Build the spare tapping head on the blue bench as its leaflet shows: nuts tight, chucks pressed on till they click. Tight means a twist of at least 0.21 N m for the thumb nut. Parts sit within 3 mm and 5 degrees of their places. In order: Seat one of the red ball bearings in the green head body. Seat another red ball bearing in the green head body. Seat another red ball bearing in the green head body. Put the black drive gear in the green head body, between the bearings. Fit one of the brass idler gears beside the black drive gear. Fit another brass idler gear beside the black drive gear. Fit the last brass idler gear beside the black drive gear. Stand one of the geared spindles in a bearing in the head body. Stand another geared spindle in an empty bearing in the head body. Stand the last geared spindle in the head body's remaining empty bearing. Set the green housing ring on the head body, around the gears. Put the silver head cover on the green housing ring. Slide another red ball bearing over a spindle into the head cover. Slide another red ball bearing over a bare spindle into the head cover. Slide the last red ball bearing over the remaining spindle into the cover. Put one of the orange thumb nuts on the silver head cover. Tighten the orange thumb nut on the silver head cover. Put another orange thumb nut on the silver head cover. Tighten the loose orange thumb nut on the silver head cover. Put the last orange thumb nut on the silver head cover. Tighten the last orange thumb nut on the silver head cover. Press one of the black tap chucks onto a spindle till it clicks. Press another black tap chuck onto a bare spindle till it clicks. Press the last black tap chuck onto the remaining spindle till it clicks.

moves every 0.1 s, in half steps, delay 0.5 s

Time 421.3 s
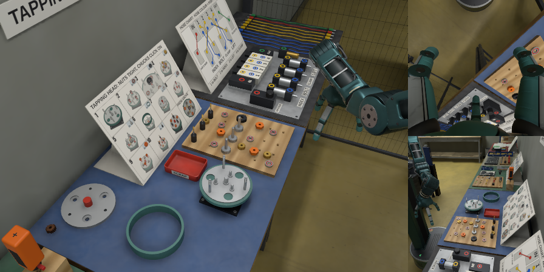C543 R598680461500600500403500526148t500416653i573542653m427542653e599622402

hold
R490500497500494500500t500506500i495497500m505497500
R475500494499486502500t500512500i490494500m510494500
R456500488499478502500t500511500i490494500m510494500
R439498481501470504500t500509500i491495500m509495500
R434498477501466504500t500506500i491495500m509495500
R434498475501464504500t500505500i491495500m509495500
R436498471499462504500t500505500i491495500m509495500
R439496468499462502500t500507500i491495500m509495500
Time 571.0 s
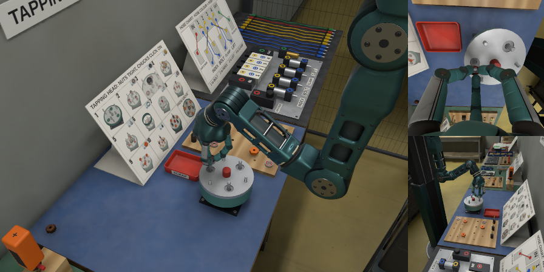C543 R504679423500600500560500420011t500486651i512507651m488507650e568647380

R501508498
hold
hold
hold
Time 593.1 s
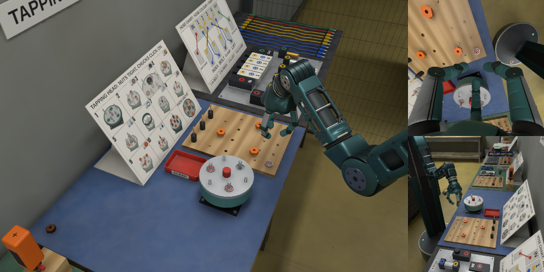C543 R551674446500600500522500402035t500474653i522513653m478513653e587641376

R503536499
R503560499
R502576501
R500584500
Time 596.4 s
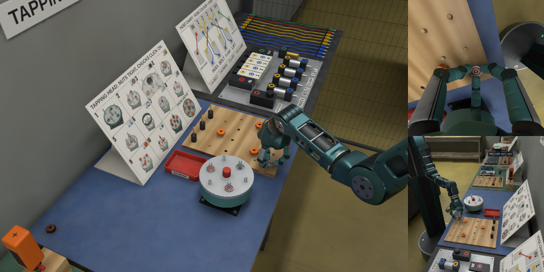C543 R551707446500600500522500402018t500483653i515509652m485509652e589642372

R498484499500512500500t500505498i491495495m510494495
R493462496500520500500t500506497i489494494m511494494
R478438485500524500500t500507496i489494494m512493493
R465426472500526500500
R453424464500526500500t500506497i490494495m510494494
R444430459498526499500t500507497i489493494m512493493
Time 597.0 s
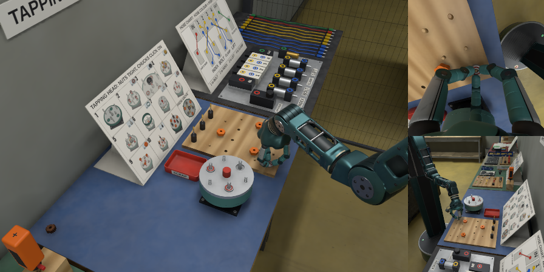C543 R551706446500600500521500402011t500488650i513508651m488507651e589642372

R440432458498526499500t500509496i487493493m513492492
R442434459498524499500t500509495i486492492m514492491
R442434457498524499500
R446442460498526499500
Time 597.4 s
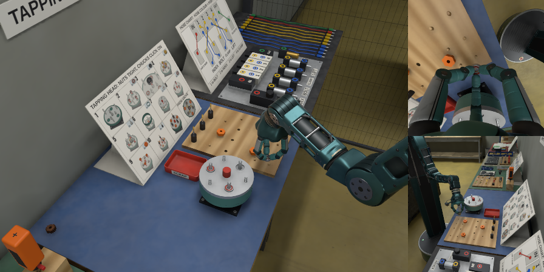C543 R547695443499600501504501400011t500488651i513507651m488507651e587642371

R456470467498526499500
R467500477499524497500
R483528488499524497500t500507496i489494493m512493493
R495540496500524500500t500505498i491495495m509495495
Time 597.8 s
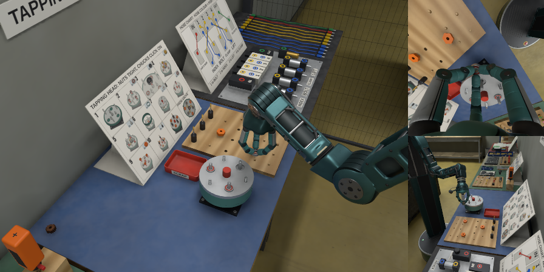C543 R535680434499600501486501401011t500488651i513507651m488507651e579640372

R500528500499514502500
R502510501
R502500501500500500500
hold
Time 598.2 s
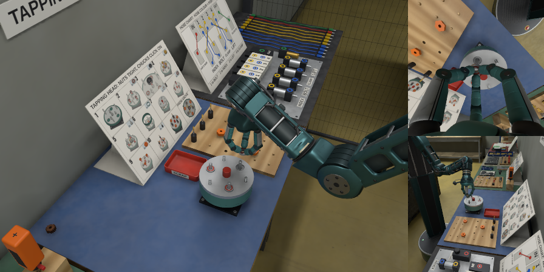C543 R526673426500600500467500406011t500488651i513507651m488507651e570636372

R498500499
R498502499
R498506499
R501508498
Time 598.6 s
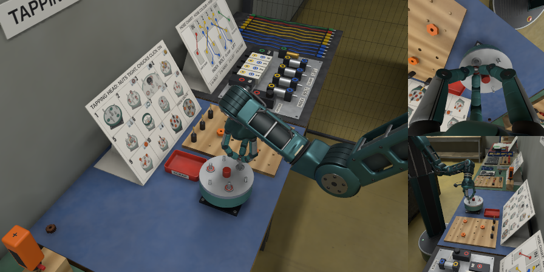C543 R525679426500600500457500410011t500488651i513507651m488507651e570636372

R501510498
R500510500
R500510500
hold
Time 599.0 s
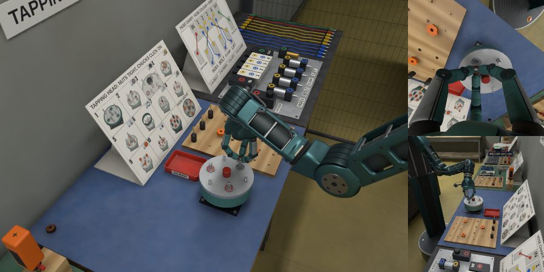C543 R525679426500600500457500410011t500488651i513507651m488507651e570636372

hold
hold
R503510499503500503500
R503520497505500504500
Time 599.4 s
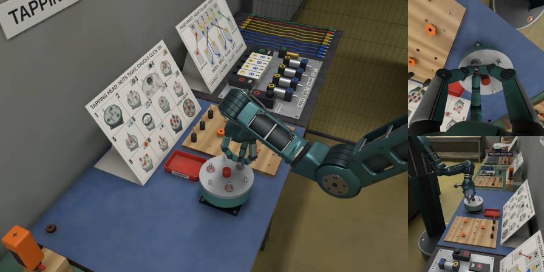C543 R525681426500600500457500410011t500488651i513507651m488507651e570636372

R503522497507500504500
R501520498509500505500
R501514496
R503508497501500503500
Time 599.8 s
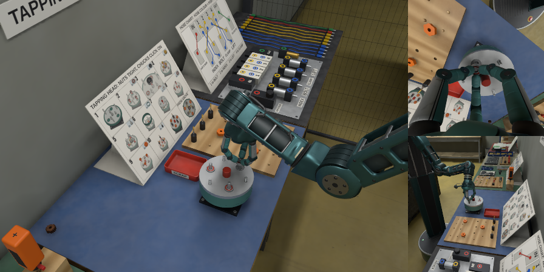C543 R525682426500600500457500410011t500488651i513507651m488507651e570636372

R504504501491500503500
R505502506484500503500t500506497i490494495m510494494
R499500508482500496500t500507496i490494494
R496500507487500488500i489494494m512493493
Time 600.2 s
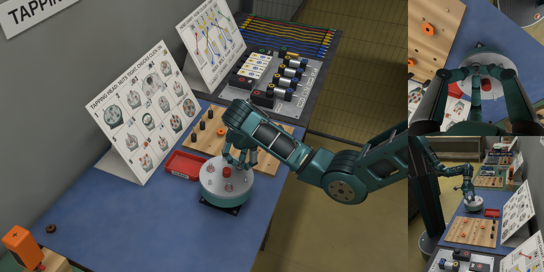C543 R525686425497600505457503410011t500488651i513507651m488507651e573638369

R492500504497500484500t500508496i488493493
R490500497507500483500t500506497i490495495m510494494
R494500492515500492500i491495495m509495495
R499500491518498502500m510494494
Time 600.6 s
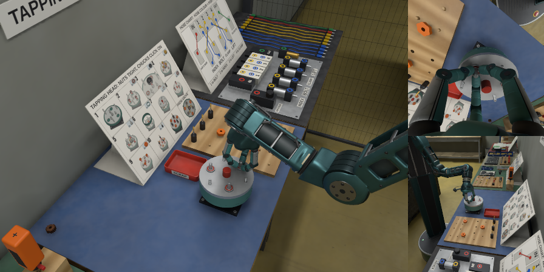C543 R525687425494600500457498410011t500487651i513507651m488507651e574638370

R504500493511498512500t500507496i489494493m512493493
R507500498500500515500t500509495i487493492m513492492
R506502502493500508500i487492492m514492491
R501504504492500499500t500510495
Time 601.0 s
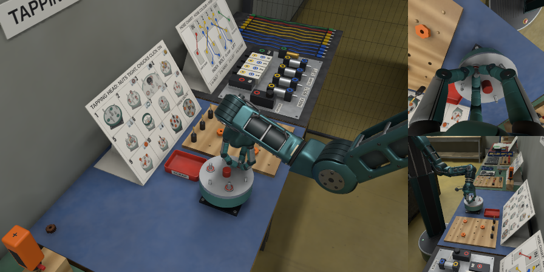C543 R524687426505600497456499410011t500487651i513507651m488507651e568635374

R499504504495500496500t500506497i492495495m509495495
hold
Rt500507497i491495495m510494494
Rt500508496i489494494m511493493
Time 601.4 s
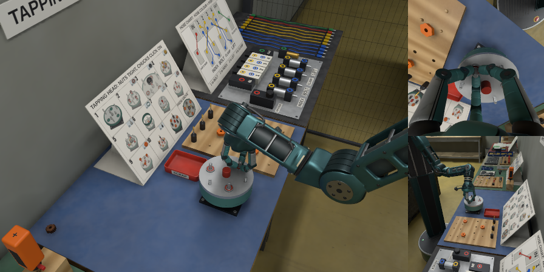C543 R525687425499600504457504410011t500487651i512507651m488507651e572638370

hold
Rt500503498i494496496m506496496
Rt500495500i502501499m497502499
Rt500489501i508505501m491505501
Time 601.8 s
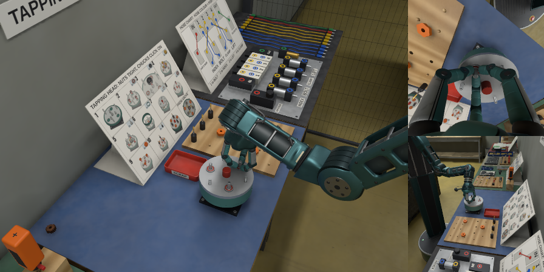C543 R525688425500600501457500410011t500487651i513507651m488507651e571637371

Rt500488502i510506502m490506502
Ri507504502
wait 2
Rt500501500
Rt500501500
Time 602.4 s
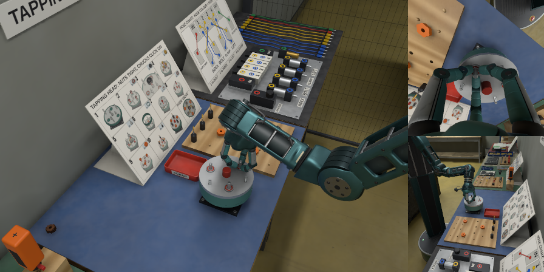C543 R525688425500600501457500410017t500482651i514508650m486508651e571637371

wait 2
R500476500500490500500
R500452500500482500500t500497500i502501500m498501500
R503436503500478500500t500496500i504502500m497502500
R507434511498476499500
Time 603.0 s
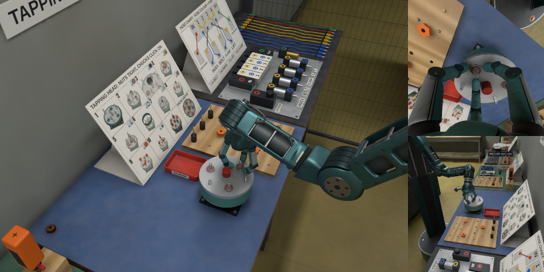C543 R525688425500600501457500410033t500475653i521512652m478512653e571637371

R515462532498476499500t500498500
R522500549500476500500
R531532567500476500500
R535548574500476500500
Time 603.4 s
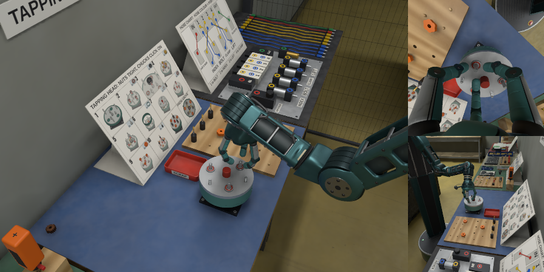C543 R525681425500600501465500406035t500474653i522513652m478513653e571637371

R536554579500476500500
R536558579502476501500
R535562574502476501500
R531564567502476501500
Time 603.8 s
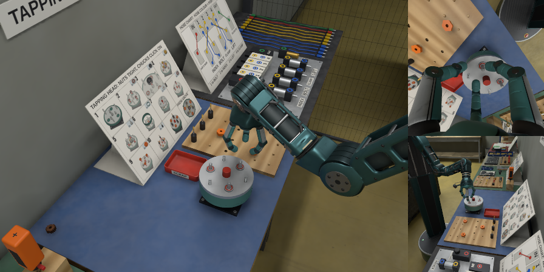C543 R528676433500600500483500402041t500471653i525514652m475514653e573637374

R522562545502476501500
R510554522501478503500
R505534506501486503500
hold
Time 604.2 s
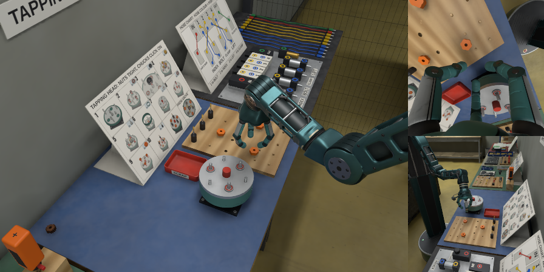C543 R536688450501600499501499400041t500471653i525514652m475514653e577636380

R501502498502500501500
R500500500
R500502500
R499508502
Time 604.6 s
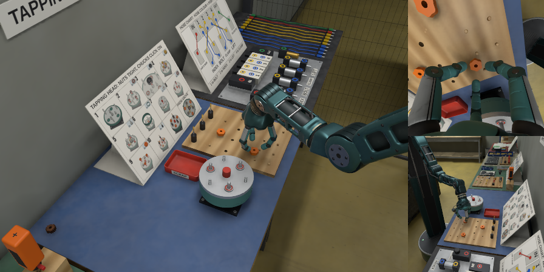C543 R540700458500600499517499402041t500471653i525514652m475514653e579634386

R500518500
R500524500
R500526500
R500520500
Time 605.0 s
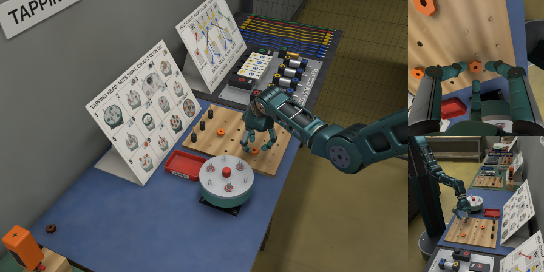C543 R540700458500600500518500402041t500471653i525514652m475514653e579634386

R500512500
hold
hold
Rt500503500i498499500m503498500
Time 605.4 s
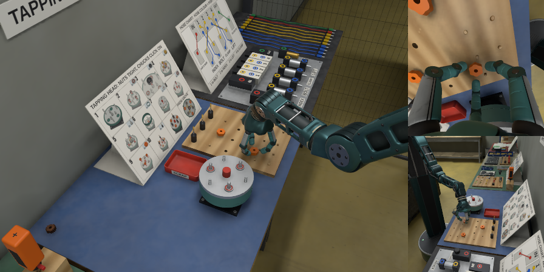C543 R540705458500600500518500402041t500471653i525514652m475514653e579634387

Rt500505500i496498500m505497500
Rt500505500i496498500
Rt500505500i496498500m505497500
Rt500505500i496498500m505497500
Rt500505500i496498500m505497500
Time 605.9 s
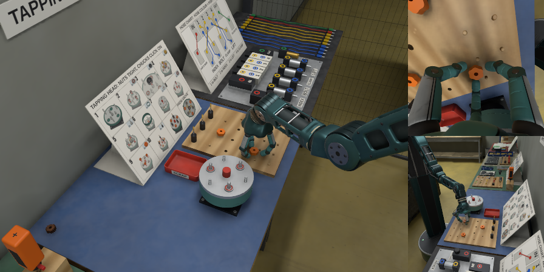C543 R540707458500600500518500402041t500471653i525514652m475514653e578633387

Rt500501500i496497500m501500500
Rt500505497i494497497m507496496
Rt500510495i488493494m513493493
hold
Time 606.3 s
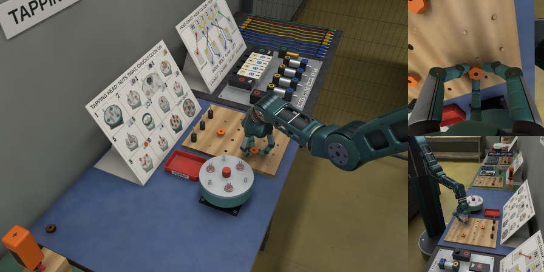C543 R540707458500600500518500402029t500478653i521512652m481511653e579633387

hold
hold
R500476500500492500500
R500448500500484500500
R502420501500480500500
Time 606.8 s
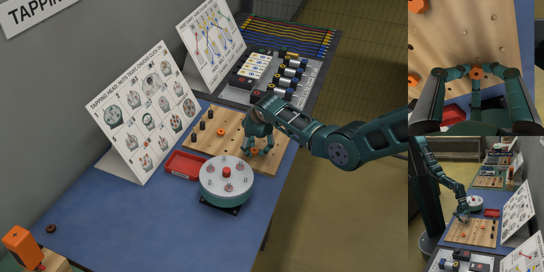C543 R540707458500600500518500402025t500480652i519511652m483510652e579633387

R499406497500480500500t500510496i487493493m513492493
R488406486500482500500t500511495i486492492m515491492
R476420469498482499500t500513494i484491491m516490491
R457448444498480499500i485491492
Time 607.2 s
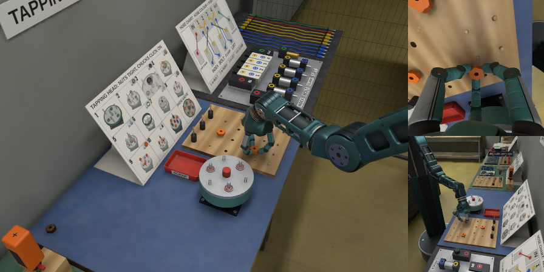C543 R540703458500600500522500402024t500480652i519511652m483510652e579633387

R442472425498480499500
R434484416498480499500
R434486416500482500500
R434486416500482500500
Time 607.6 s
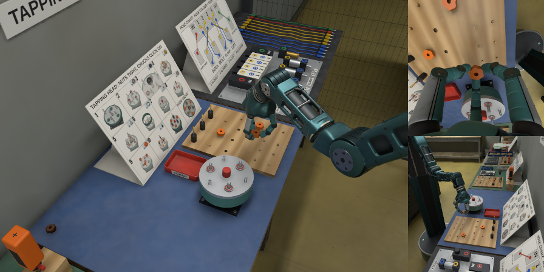C543 R539684456499600501535501406024t500480652i518510652m483510652e581635385

R434488416498480499500t500510496i487493494m514491493
R434488416498480499500t500508496i490494495m511493494
R434490416500482500500t500510496i488493494m513492493
R440498424500482500500t500509496i490494495m511493494
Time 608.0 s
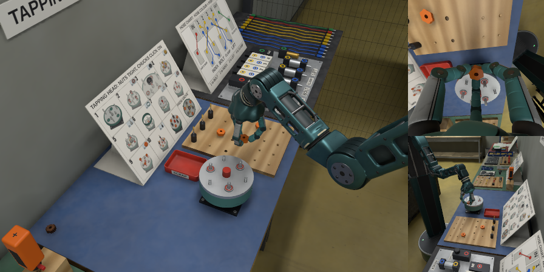C543 R526678441500600500549501413024t500480652i518510652m483510652e578637378

R449510436497480501500m511493494
R467528458497480501500m511493494
R485542481500482500500
R497532495500490500500i489493494m512492494
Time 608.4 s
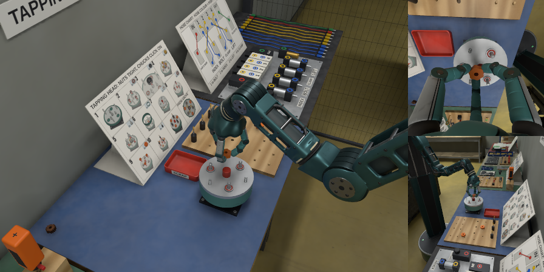C543 R512675422500600501561501421024t500480652i518511652m483510652e574638371

Rt500509497i489494495m511493495
R500500500m511493495
Rm511493494
hold
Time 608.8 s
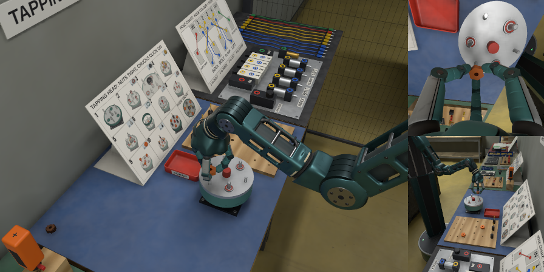C543 R503679410500600500572500430024t500480652i518511652m483510652e571638367

R500502500
R500506500
R500508500
R500510500
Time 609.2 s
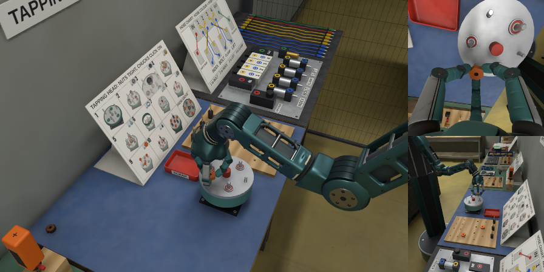C543 R503682410500600501574500432024t500480652i518511652m483510652e572639366

R500512500
R500512500
R500512500
R500510500
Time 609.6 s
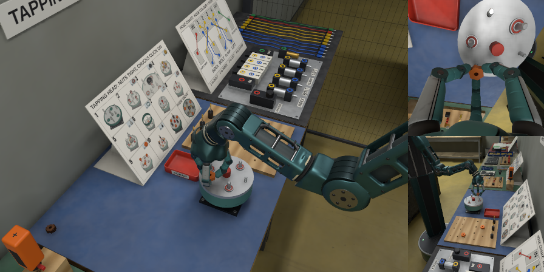C543 R503683410500600500573500432024t500480652i518511652m483510652e572639366

R500508500
R500506500
hold
R500500500
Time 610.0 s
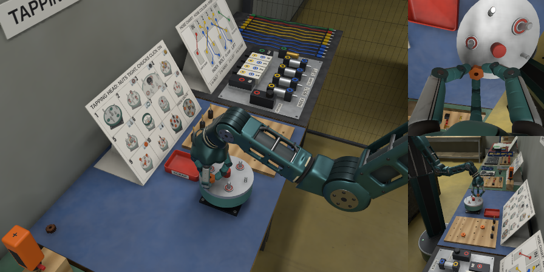C543 R503685410500600500573500432024t500480652i518511652m483510652e572639366

Rt500509496m511493495
hold
R500500500500516500500t500512495i486491493m514490493
R501500498498558499500t500513494i484490492m516489491
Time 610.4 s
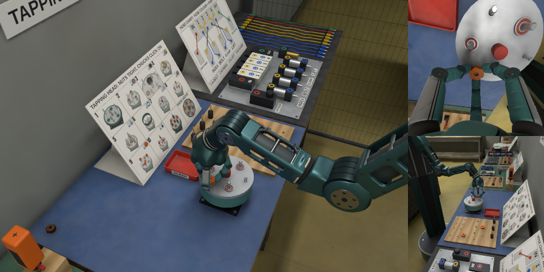C543 R503687410500600501573500432024t500480652i519511652m483510652e572639366

R501500498498594499500m517489491
R501502498500608500500t500516492i482489490m518488489
R501500498502610501500t500517491i480488488m521487487
R501500498501610498500t500519490i478487486m523486485
R499500497499612497500m523486485
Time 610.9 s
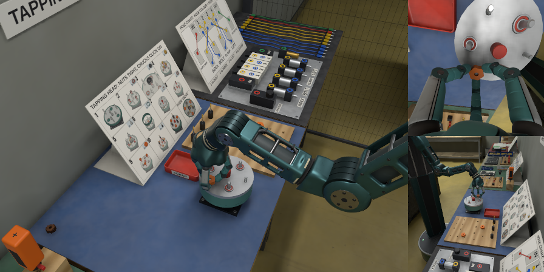C543 R503687410500600500566500425024t500480652i518511652m483510652e572639366

R499500497499612497500i478487487m523486486
R499500497500610500500m522486486
R499500497500610500500m522486486
R499498497499594497500t500512495i486492493m514491493
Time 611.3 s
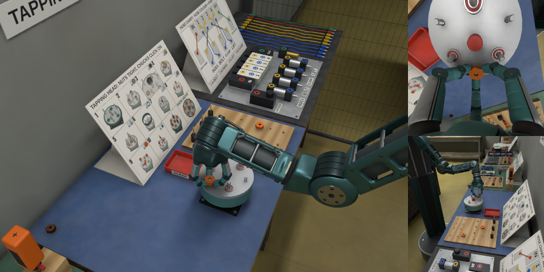C543 R503687410499600500494500400023t500480652i518510652m483510652e564635366

R499498497499550497500t500502499i498499499m503498499
R499500497498498499500t500499500i501500500m499500500
R499500497498442499500t500499500i501501500m499501500
R499500497498406499500t500499500i501501500m499501500
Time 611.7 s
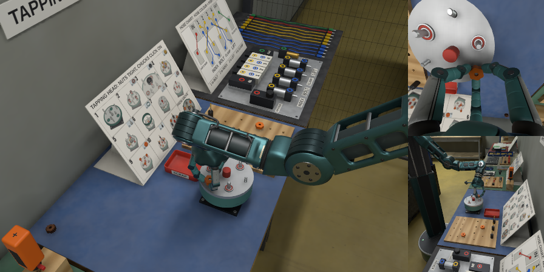C543 R503687410499600501423500436023t500480652i518510651m484509652e551625371

R501500498500392500500t500499500i502501500m498501500
R501500498500390500500t500499499m498501499
R500500500500390500500t500499499i501500500
R500500500500390500500
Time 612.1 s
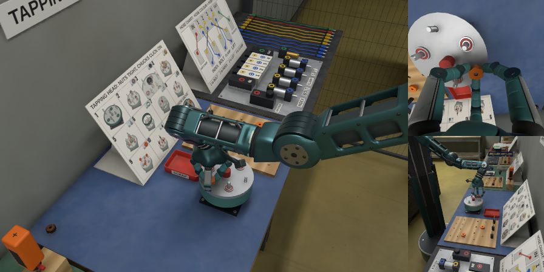C543 R503687410500600500411500455027t500478652i519511652m482510653e545617375

R502502501502390501500
R502500501501392503500m498501500
R504500501499392502500t500499500i501501500
R501500503499408502500t500503501i497498501m503498501
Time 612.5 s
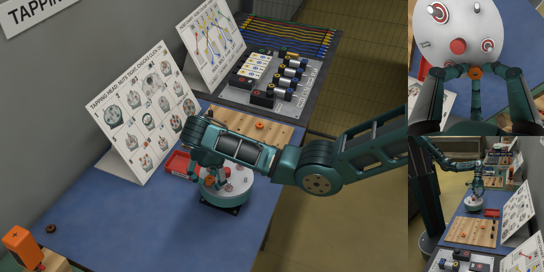C543 R502687410500600499469500405031t500475652i521512652m480511652e556629368

R501500503500450500500m503498501
R502500501500488500500t500504500i496498500
Rt500501499m502499499
R501502498500520500500t500506497i491495495m509495496
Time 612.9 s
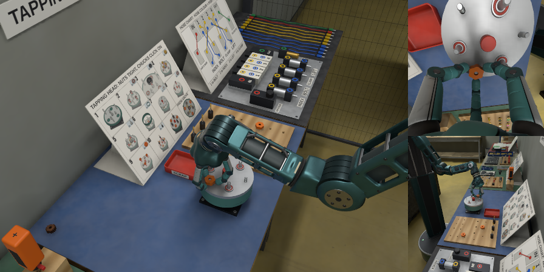C543 R502687410500600500548500412032t500475652i521512652m479512652e568637365

R503502499500560500500t500511495i485491492m514492492
R500500500500594500500t500513494i483490490m516491491
R500500500500606500500t500515493i482489490m517490490
R500500500500608500500t500517492i480488489m519489489
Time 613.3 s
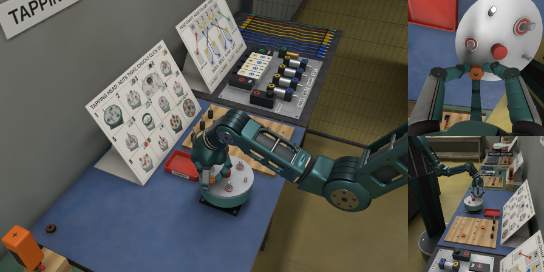C543 R503687410500600500573500432028t500478653i520511653m481511653e572639366

R500498500500610500500t500518491i478487487m521487487
R500498500501610498500
R500498500501608498500i479487487
R500498500500608500500m521487487
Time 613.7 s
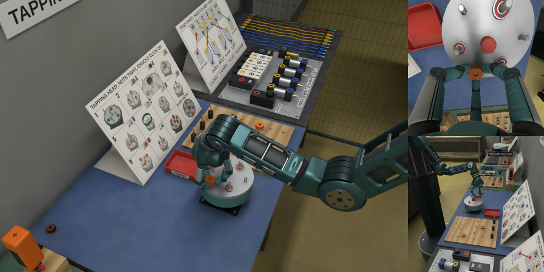C543 R503687410500600500532500405025t500479652i518510652m483510651e569638365

R500498500500608500500
R500498500500592500500
R502498501498550499500
R502496501498516499500t500517492i481488488m520488488
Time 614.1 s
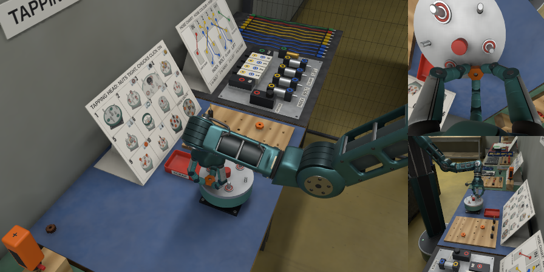C543 R503687410500600500453500412024t500479651i517510651m483510651e557630368

Rt500512495i486491492m514491492
R501498498i486491492m514491492
Ri485491492m514490492
Ri485491492m514490492
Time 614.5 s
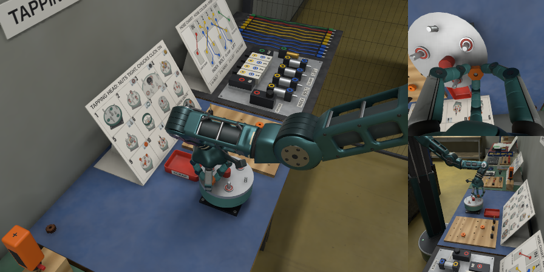C543 R503687410500600501407500463024t500479651i517510651m483510651e546618375

Rt500508497i491494496m509494496
R501498498500498500500t500501499i498499499m502499499
R501498498500480500500t500499500i501500500m499500500
R500500500500440500500t500499500i501501500m499501500
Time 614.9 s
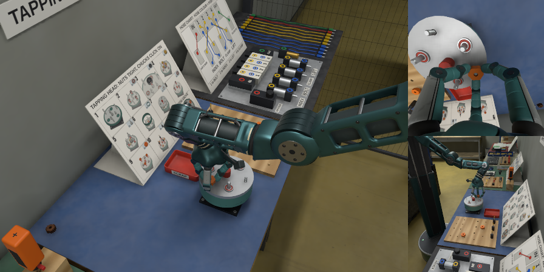C543 R503687410500600500406500465024t500479652i518510652m482510651e545616376

R500500500500406500500t500499500i501501500m499501500
R503500499502394501500
R503500499502392501500
R500500500500390500500
R500500500500392500500
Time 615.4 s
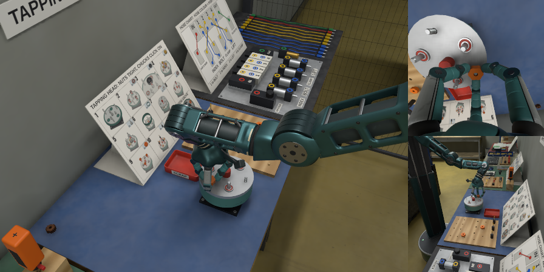C543 R503687410500600500408500460027t500477652i519511652m481511652e545617375

R502500501500392500500
R502500501500392500500
R502500501499392502500
R502500501501408503500t500503500i497498500m503498500
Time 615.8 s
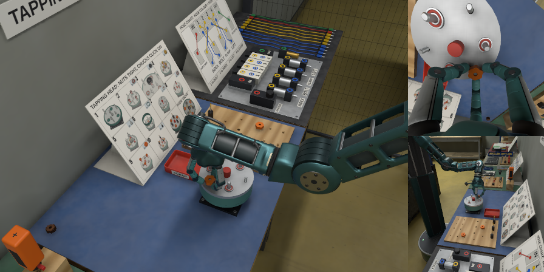C543 R503687410500600500460500408030t500476652i520511652m480511652e556630368

R501500503501450503500t500504500i500500501
Ri501500500
R500502500500502500500t500503499i494496497m505497498
R501502498500520500500t500508496i486492493m512493494
